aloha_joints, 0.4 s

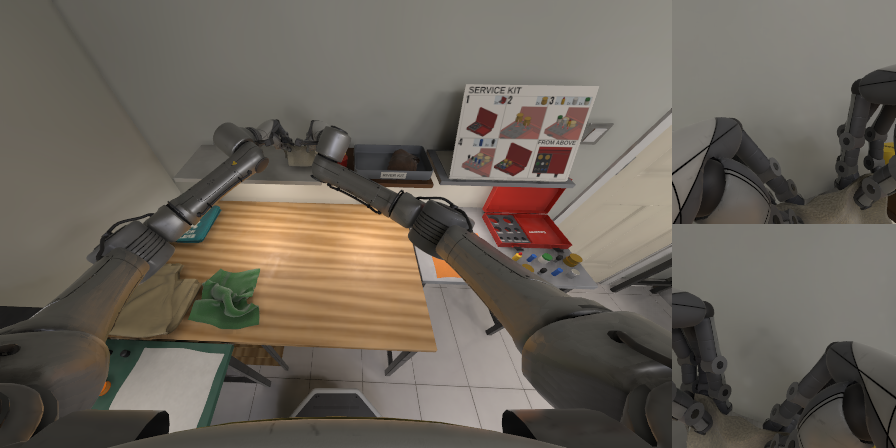R joints 64 11 -52 63 4 -44 80, 874 95 426, 45 38 -81, 88 -4 47, 4, tips 16 38 135, 26 55 136, 10 59 136, -11 49 130. L joints 51 36 -38 80 34 -35 47, 876 169 427, 41 -43 -81, -88 5 -47, 2, tips 16 -38 135, 25 -56 136, 2 -56 135, -12 -50 131. Torso joints 920. Base. Head 0 48. Camera 138 2 836, 66 0 -75, 0 -100 0
[0.884, 0.637, -0.665, 1.396, 0.595, -0.615, 0.826, 0.02, 0.016, -0.038, 0.135, 0.025, -0.056, 0.136, 0.002, -0.056, 0.135, -0.012, -0.050, 0.131, 1.109, 0.198, -0.906, 1.094, 0.064, -0.763, 1.400, 0.03, 0.016, 0.038, 0.135, 0.026, 0.055, 0.136, 0.010, 0.059, 0.136, -0.011, 0.049, 0.130, 0.920, 0.000, 0.000, 0.000, -0.002, 0.839]

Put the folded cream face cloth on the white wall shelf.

[0.837, 0.641, -0.654, 1.442, 0.561, -0.620, 0.842, 0.00, 0.023, -0.084, 0.110, 0.019, -0.029, 0.123, 0.005, -0.042, 0.128, -0.012, -0.051, 0.131, 1.075, 0.209, -0.925, 1.145, 0.032, -0.784, 1.434, 0.00, 0.023, 0.084, 0.110, 0.018, 0.027, 0.121, 0.006, 0.043, 0.128, -0.011, 0.047, 0.128, 0.920, 0.000, 0.000, 0.000, -0.001, 0.839]
